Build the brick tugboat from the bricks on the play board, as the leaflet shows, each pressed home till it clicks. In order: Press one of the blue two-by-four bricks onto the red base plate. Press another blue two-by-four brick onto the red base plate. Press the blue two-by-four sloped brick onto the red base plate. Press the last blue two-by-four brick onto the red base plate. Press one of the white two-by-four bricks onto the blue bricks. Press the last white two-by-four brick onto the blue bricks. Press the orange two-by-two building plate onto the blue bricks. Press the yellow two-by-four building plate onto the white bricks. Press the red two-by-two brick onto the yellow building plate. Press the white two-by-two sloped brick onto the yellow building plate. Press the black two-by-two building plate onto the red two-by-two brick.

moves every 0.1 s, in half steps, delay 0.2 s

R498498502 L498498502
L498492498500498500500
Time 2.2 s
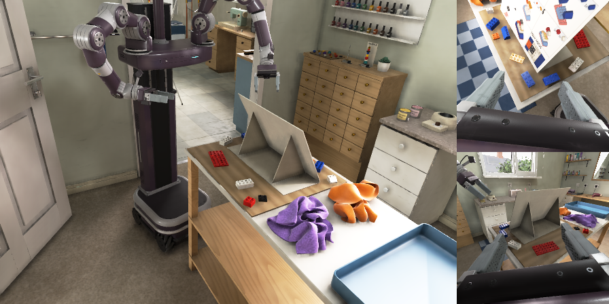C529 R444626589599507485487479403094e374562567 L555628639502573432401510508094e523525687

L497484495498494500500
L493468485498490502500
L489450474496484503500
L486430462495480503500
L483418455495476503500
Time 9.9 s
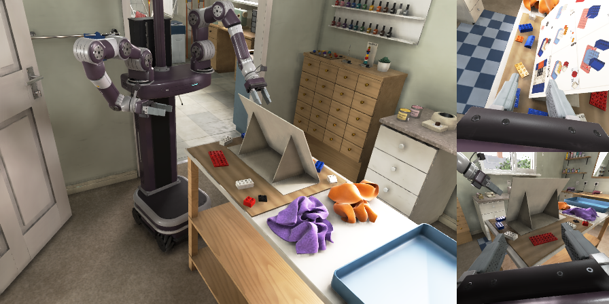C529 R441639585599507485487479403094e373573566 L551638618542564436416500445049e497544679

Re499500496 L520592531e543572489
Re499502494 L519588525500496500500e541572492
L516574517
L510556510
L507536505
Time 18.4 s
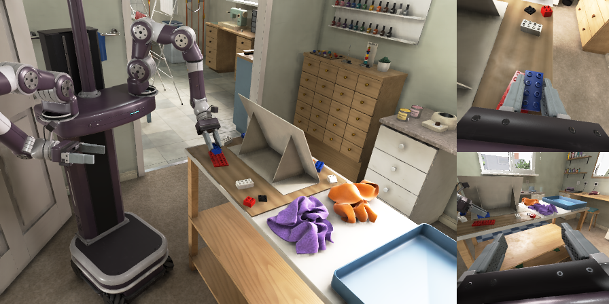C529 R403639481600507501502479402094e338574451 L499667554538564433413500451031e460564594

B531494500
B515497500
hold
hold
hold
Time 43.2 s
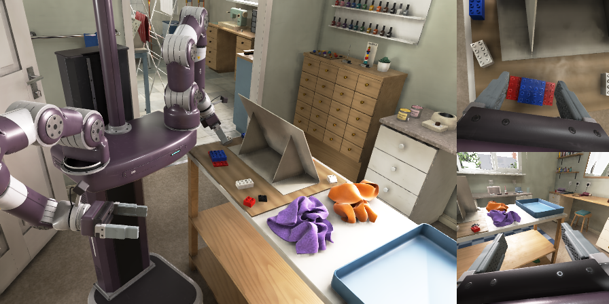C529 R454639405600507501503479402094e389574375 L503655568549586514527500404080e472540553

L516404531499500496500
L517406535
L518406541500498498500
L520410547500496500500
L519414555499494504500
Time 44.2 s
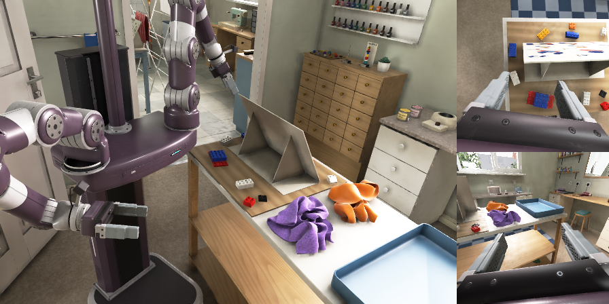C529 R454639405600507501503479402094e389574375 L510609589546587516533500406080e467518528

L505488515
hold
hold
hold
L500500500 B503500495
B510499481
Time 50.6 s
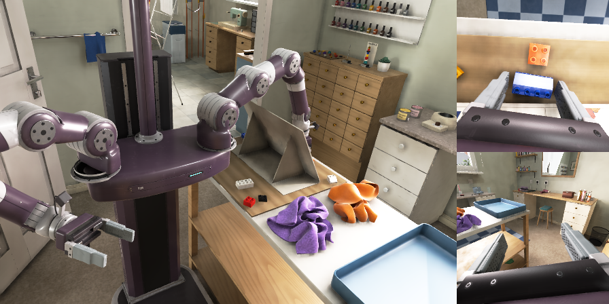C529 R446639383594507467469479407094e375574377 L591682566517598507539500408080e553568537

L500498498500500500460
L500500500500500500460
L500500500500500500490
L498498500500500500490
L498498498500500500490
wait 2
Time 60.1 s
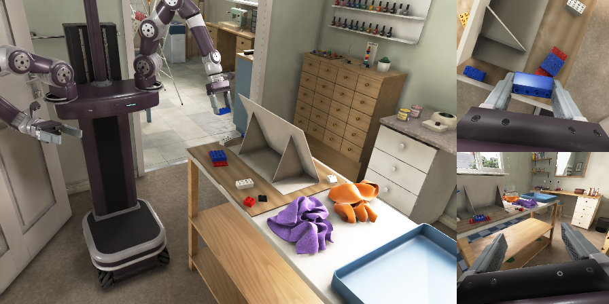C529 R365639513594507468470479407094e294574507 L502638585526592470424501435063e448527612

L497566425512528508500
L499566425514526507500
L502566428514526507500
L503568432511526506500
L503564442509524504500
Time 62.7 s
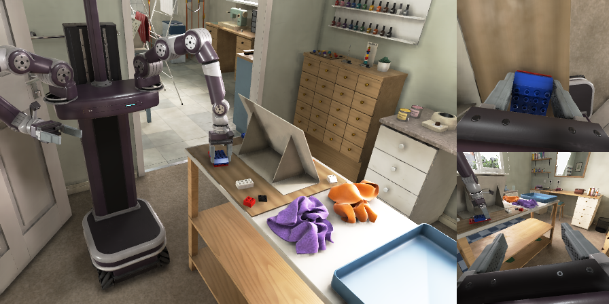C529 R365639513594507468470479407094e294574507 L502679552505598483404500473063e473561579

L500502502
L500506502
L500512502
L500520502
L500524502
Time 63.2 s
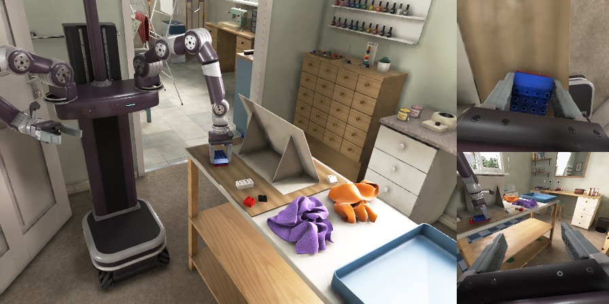C529 R365639513594507468470479407094e294574507 L502680552505598483404500473063e473562579

L500526502502500502500
L500526502
hold
hold
L500512502500500500500
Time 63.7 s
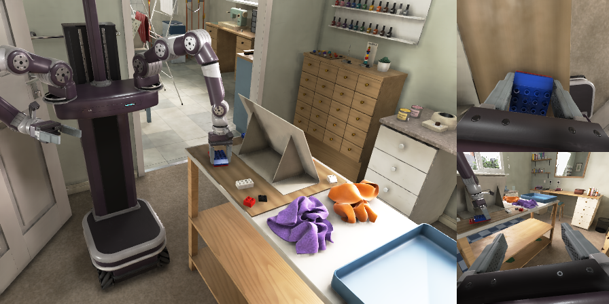C529 R365639513594507468470479407094e294574507 L502681552505598483404501473063e474563579

L500502502
L500500502
L500498502500500500510
L498498502500500500509
hold
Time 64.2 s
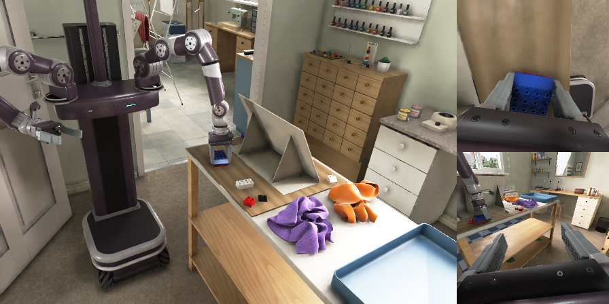C529 R365639513594507468470479407094e294574507 L502681552505598483404500473063e473562579

hold
hold
L500492502
L499480504
L498462511496500499500
L497444517491500498508
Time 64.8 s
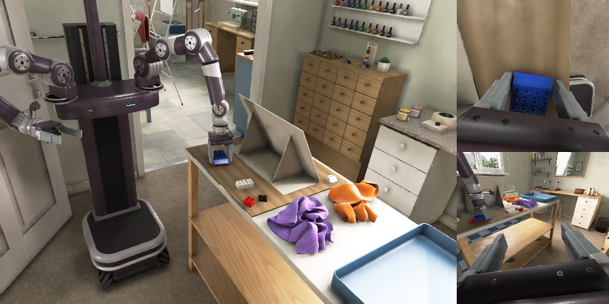C529 R365639513594507468470479407094e294574507 L502680552505598483404500473072e473562579

L492432532485500495500
L489424545478502494500
L486426564470502494500
L486434574466504493500
L492448583468504492500
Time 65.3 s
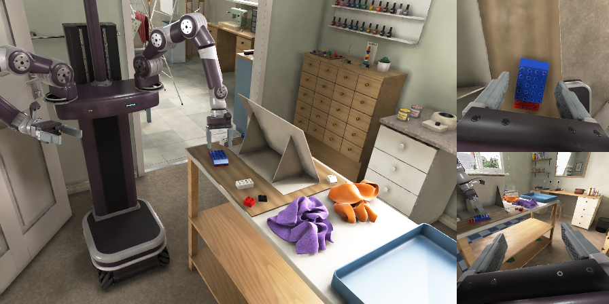C529 R365639513594507468470479407094e294574507 L500664559509595471403501474080e468549589

L498460590470502494500
L507474596475498495500
L516484599479494496500
L524492599481490498500
L530496600481488496500
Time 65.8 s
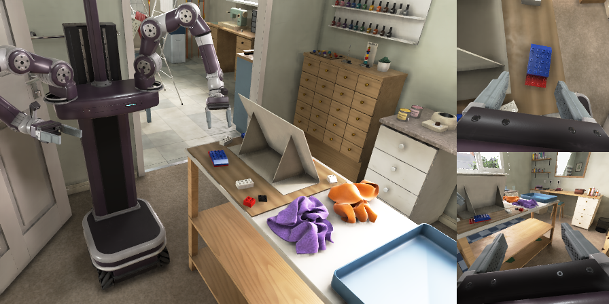C529 R365639513594507468470479407094e294574507 L500652582515583447403501474080e461543614

L542502598483486495500
L553508591485486495500
L565518581487488495500
L576526574489488496500
L582536563491488496500
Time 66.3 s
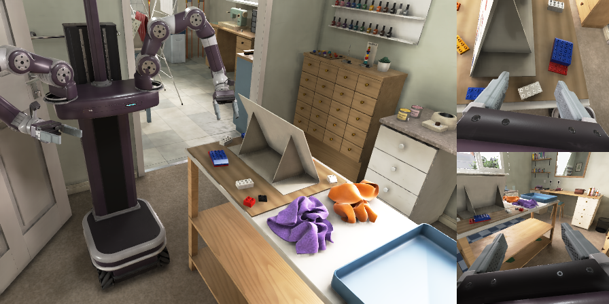C529 R365639513594507468470479407094e294573507 L510652607525573436407500464080e465548634

L584540554493490495500
L574544544493492495500
L562542533493492495500
L542534518495494497500
L526524509497496496500
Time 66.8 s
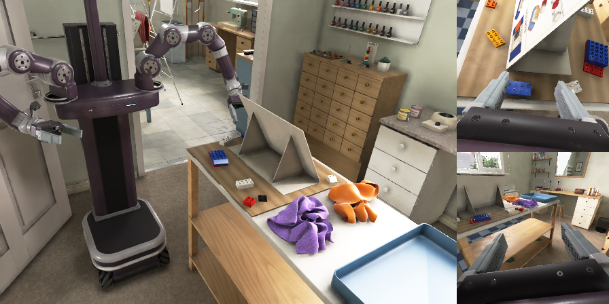C529 R365639513594507468470479407094e294573507 L530662621532566432410499457080e476565645

L511512504
hold
L500500500500498500500
hold
hold
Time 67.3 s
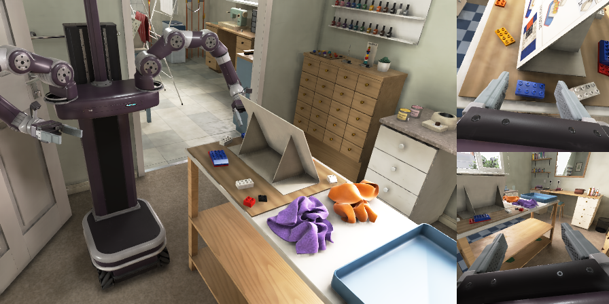C529 R365639513594507468470479407094e294574507 L535667623535564432411500455080e479573648

L499508496
L499520494
L502536489
L504546487500498500500
L504544487
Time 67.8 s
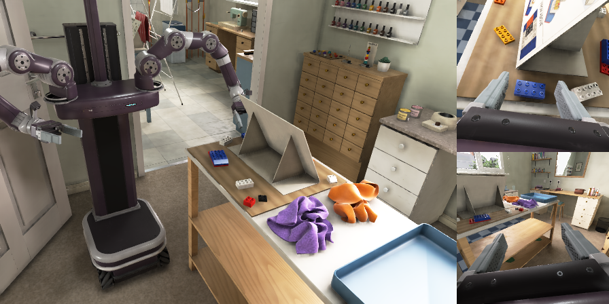C529 R365639513594507468470479407094e294574507 L535670622535564432411500454080e480575647

L504534489
L502522491
L499512496
L500504500
hold
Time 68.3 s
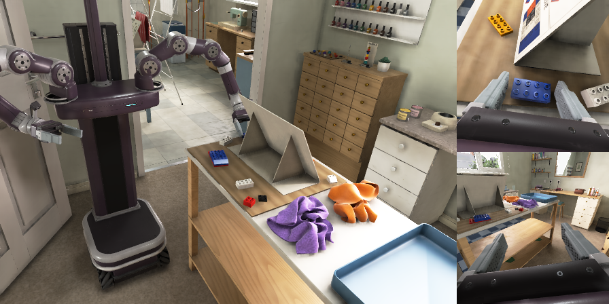C529 R365639513594507468470479407094e294574507 L537679619535564432411500454080e482583646

hold
L498498500500500500460
L498498498500500500460
L498500498500500500460
L500500500500500500490
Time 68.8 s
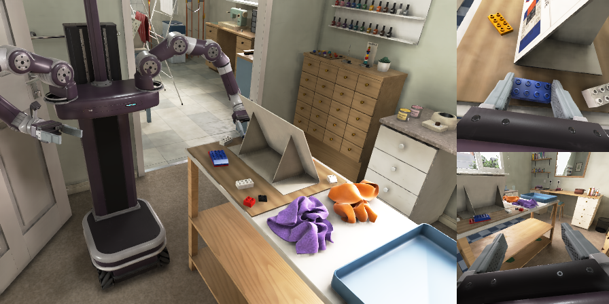C529 R365639513594507468470479407094e294574507 L537679620535564432411500454063e483584646

L500500500500500500490
L500500500500500500490
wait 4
L500492500
L498482500
L493464497
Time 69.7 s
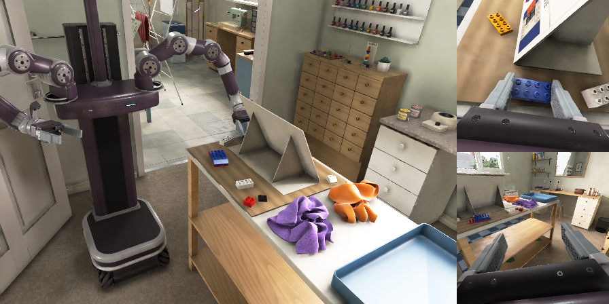C529 R365639513594507468470479407094e294574507 L537679619535564432411500454063e483584646

L484452491
L467450478498498500500
L452456465
L435472450
L426488437
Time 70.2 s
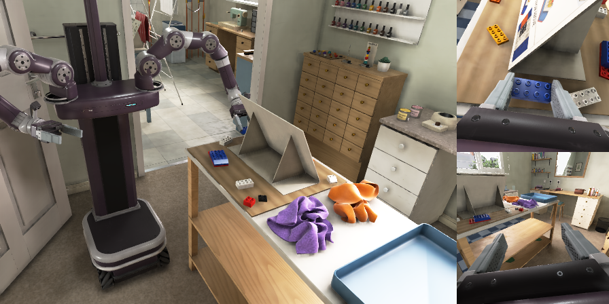C529 R365639513594507468470479407094e294574507 L532670616537564432412500452063e480575644

L426500427500506500500
L428506416502510502500
L435508411502516502500
L438506406502520502500
L439500410500520502500
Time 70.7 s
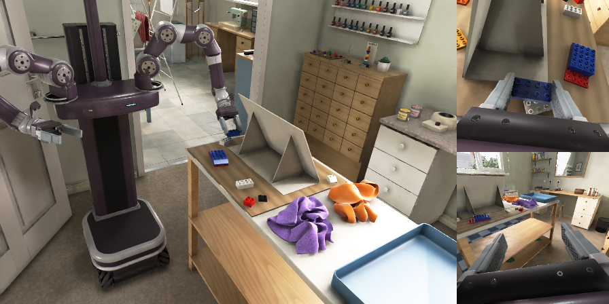C529 R365639513594507468470479407094e294574507 L514668598534565432410500456063e475566635

L438496416498520500500e497492444
Re500500500 L443496428498516500500e499494453
L452500444496512501500
L466506464
L480506480498504498500
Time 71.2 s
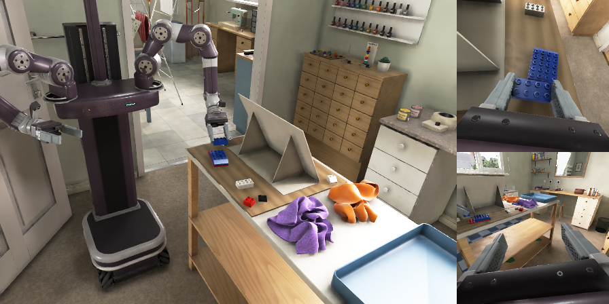C529 R365639513594507468470479407094e294574506 L499669577522566428404500470063e473564620

L490504492
hold
L498500500
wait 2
L501502504
L503508505
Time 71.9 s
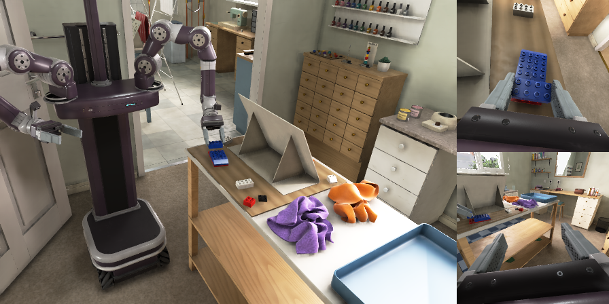C529 R365639513594507468470479407094e294574507 L496670572521564426404500473063e473565616

L503518504
L503526504
L500524502
L500518502
L498512498
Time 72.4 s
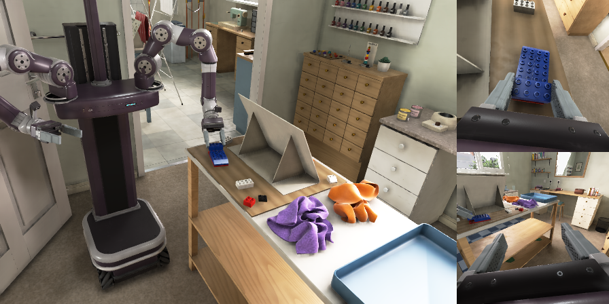C529 R365639513594507468470479407094e294574507 L496674573521564426404500473063e475569617

L497508496
L500502498
L502500500
L502500502
L504502501
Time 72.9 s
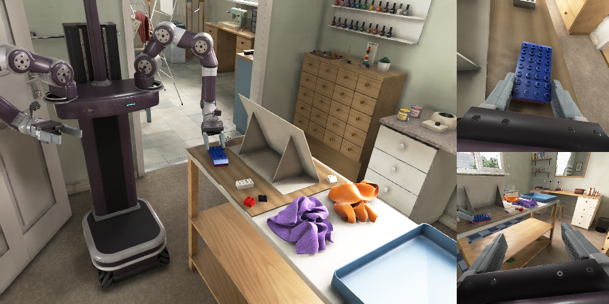C529 R365639513594507468470479407094e294574507 L496677573521564426404500473063e476572616

hold
L500502500
L500506500
L500512500
L500516500
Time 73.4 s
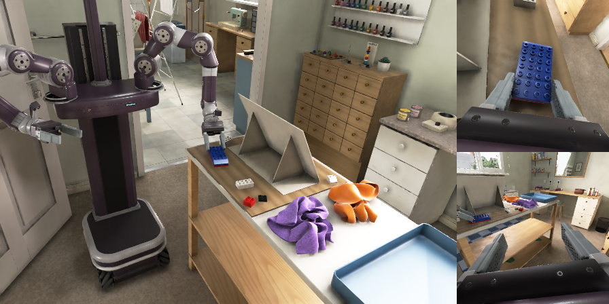C529 R365639513594507468470479407094e294574507 L497677573521564426404500473063e476572616

L500520500502500502500
L500522500505500503500
L500520500
hold
hold
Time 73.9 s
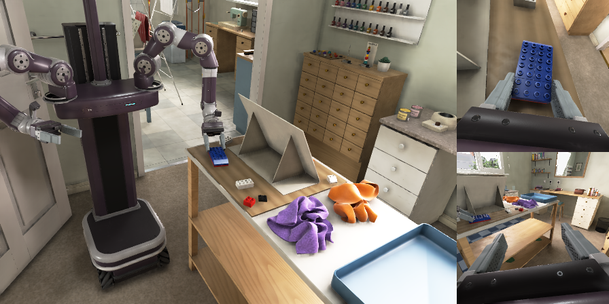C529 R365639513594507468470479407094e294574507 L497678573521564426404500473063e476574616

L500510500502500502500
L500502500500500500500
L500500500
L500500500500500500510
hold
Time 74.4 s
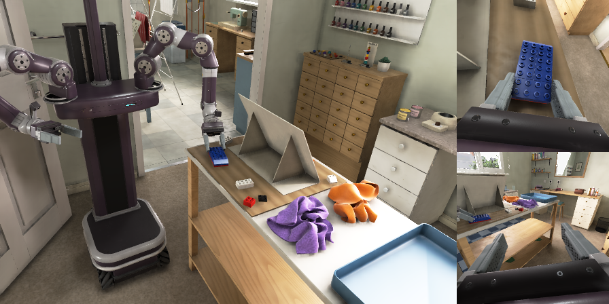C529 R365639513594507468470479407094e294574507 L497678573521564426404500473063e476573617

hold
hold
L498498502
L499492504
L497482507
L499468515500498500500
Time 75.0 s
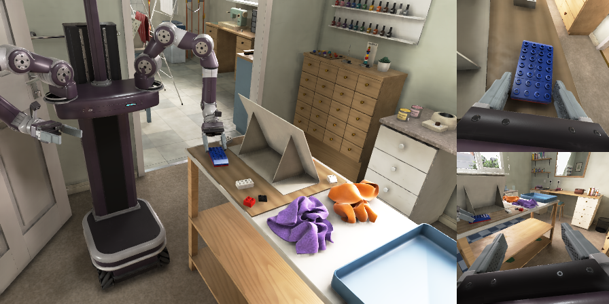C529 R365639513594507468470479407094e294573507 L497678573521564426404500473073e476573617

L499458525500494500507
L502452538500486500500
L506454548500480500500
L511466555500474500500
L516478560500468502500
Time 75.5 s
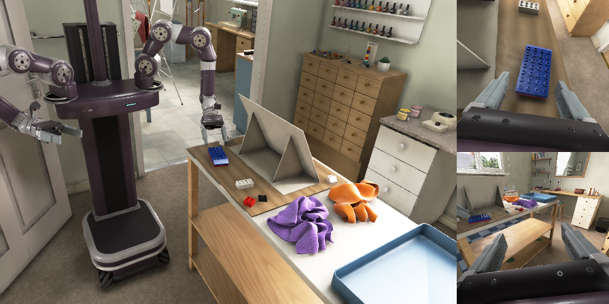C529 R365639513594507468470479407094e294574507 L496670578525564427405501468080e472565620

L518486562500466502500
L516492560500466500500
L518498560500464500500
L520502557500464500500
L518508549500470502500
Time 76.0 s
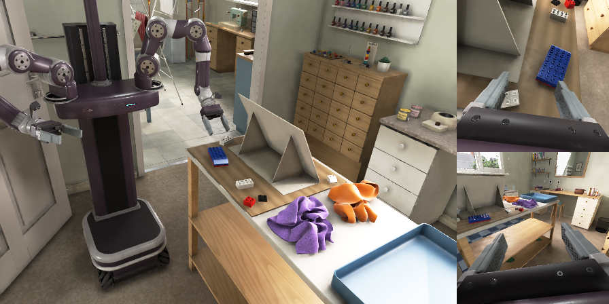C529 R365639513594507468470479407094e294574507 L500664593543564437417500444080e467559629

L516514540502476502500
L513518526502482500500
L509518515502488500500
L505510505500494500500
hold
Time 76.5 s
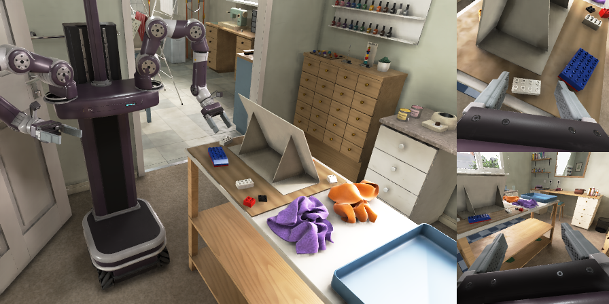C529 R365639513594507468470479407094e294574507 L505666604557564449434500425080e465561633

hold
hold
L504508499
L509520494
L515534491502498500500
Re498500500 L516542489e511542485
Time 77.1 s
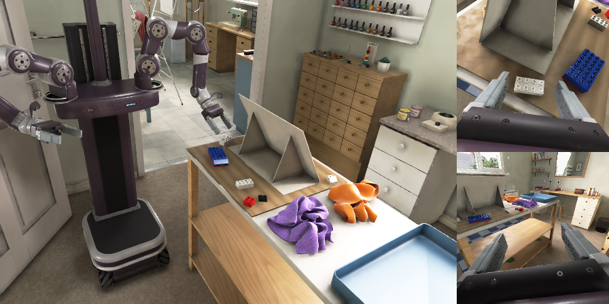C529 R365639513594507468470479407094e294574507 L506668605558564450436500423080e466563633

Re500500498 L514540489e505540487
Re499500496 L509532492e502534491
L505520495e501522496
Re500502498 L502512498e495516497
L500506500
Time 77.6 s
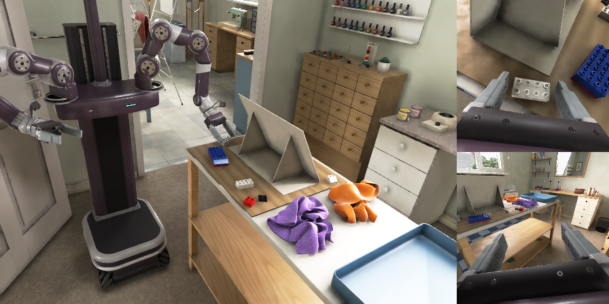C529 R365639513594507468470479407094e294574506 L509678602559564451436500423080e469573630

hold
hold
L500498502500500500460
L500500500500500500460
L500500500500500500460
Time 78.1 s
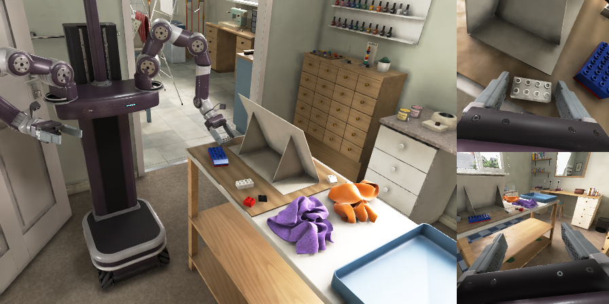C529 R365639513594507468470479407094e294574506 L510680602559565451436500423080e469574629

L500500500500500500490
L500500500500500500490
L500500500500500500490
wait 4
L500492500
L500482500
L501464496500502500500
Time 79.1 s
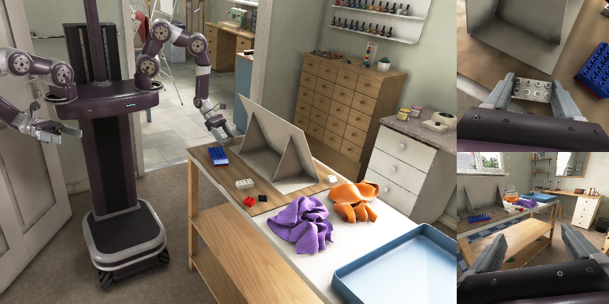C529 R365639513594507468470479407094e294574506 L510680602559565451436500423063e469574629

L497452486498506500500
L494446469498514500500
L490450451500522500500
L488462429500528500500
L483478416498534500500
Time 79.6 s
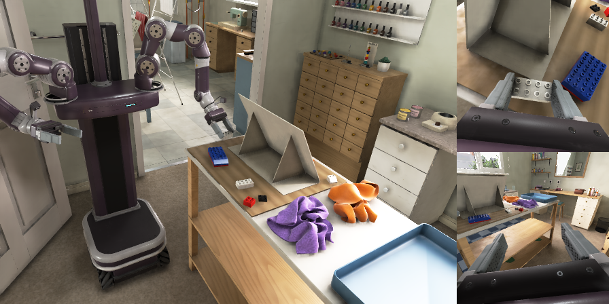C529 R365639513594507468470479407094e294574506 L509669597556565448431500427063e466566627

L482488410498536500500
L482492408498536500500
L481498406498538500500
L480504410498536498500
L482510422498532498500
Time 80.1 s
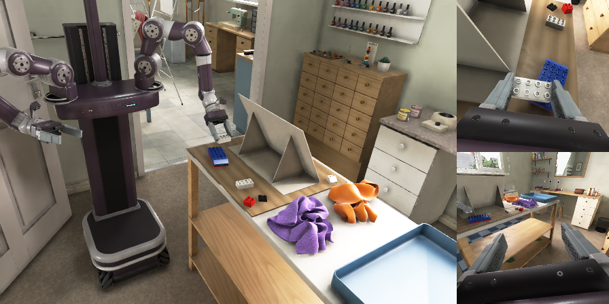C529 R365639513594507468470479407094e294574506 L505665575538565434413500450063e466561616

L485516438498526500500
L490520459500518500500
L494518479500512500500
L494510491
L498502498
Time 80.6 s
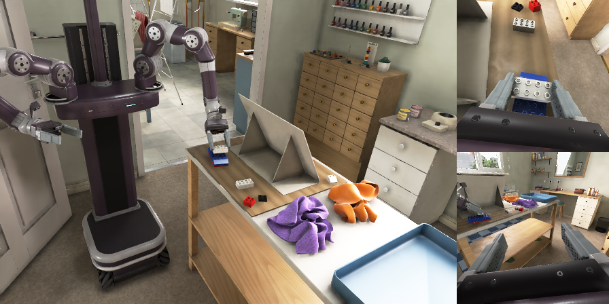C529 R365639513594507468470479407094e294574506 L501669558522565427404500472063e469565606

hold
hold
L498502502
L498506502
L498510502
L498510502
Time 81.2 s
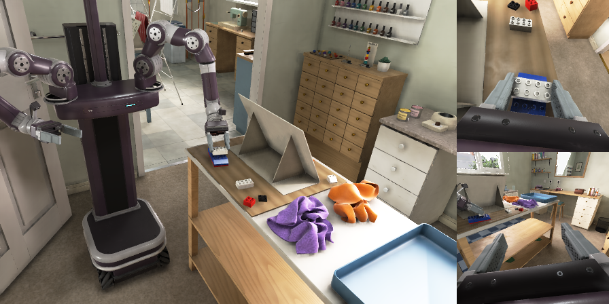C529 R365639513594507468470479407094e294574506 L501670557520565426404500473063e470567605

L498508502
L500506502
L498502502
hold
L496498503
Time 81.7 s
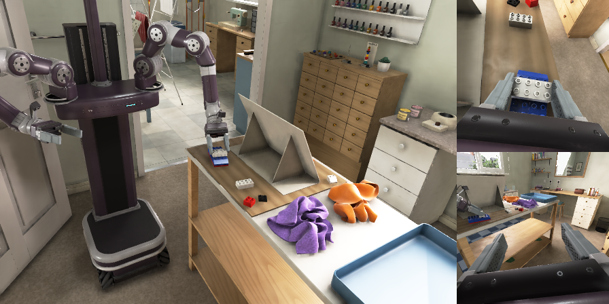C529 R365639513594507468470479407094e294574506 L501672557520565426404500473063e471569605

L498500500
L500500498
hold
hold
L501500504
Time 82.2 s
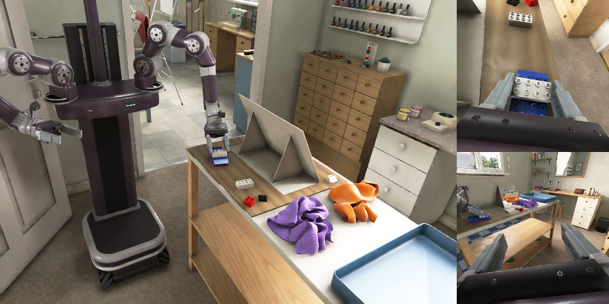C529 R365639513594507468470479407094e294574506 L500672557520565426404500473063e471569605

L501506504
L500512502
L500516502502500502500
L500520502
L500524502
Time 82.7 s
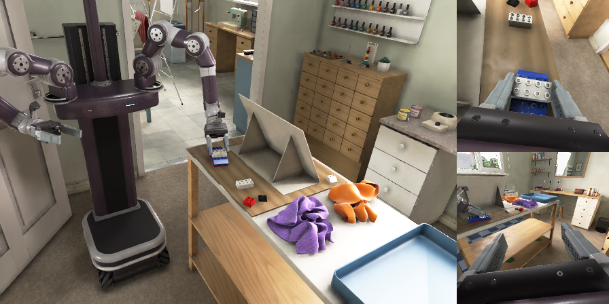C529 R365639513594507468470479407094e294574506 L500673557521564426404500474063e471570605

L500522502
L500522502505500503500
hold
hold
L500510502502500502500
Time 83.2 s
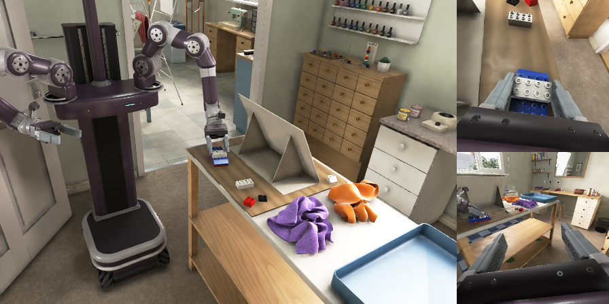C529 R364639513594507468470479407094e294574506 L501673557520564426404500474063e472571605

L498502502500500500500
L498500500
L498500502500500500510
L500500502500500500509
hold
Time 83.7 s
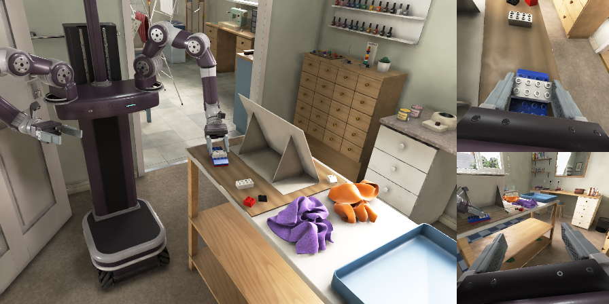C529 R365639513594507468470479407094e294574506 L501673557520564426404500474064e471570605

hold
L498498500
L498490502
L499482506
L501468504
L505458497500498500508
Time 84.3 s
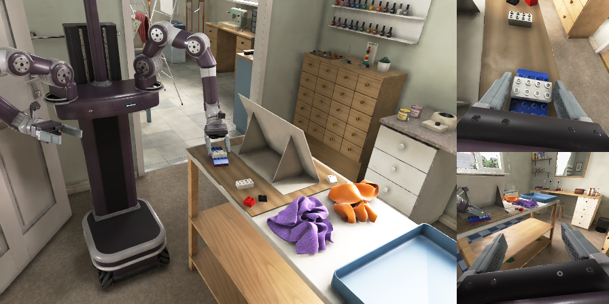C529 R365639513594507468470479407094e294574506 L500673557520564426404500474072e471570605

L516454480
L527460462500496500500
L540474437500496500500
L549488421500494500500
L552498412500494500500
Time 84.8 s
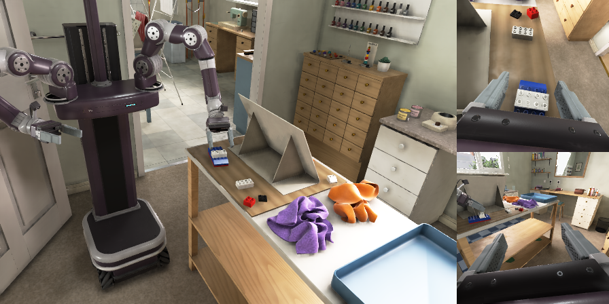C529 R365639513594507468470479407094e294574506 L504663554522564426404500472080e468562604

L551500410500494498500
L551504410500494498500
L550508414500494500500
L544514426500494500500
L535518440
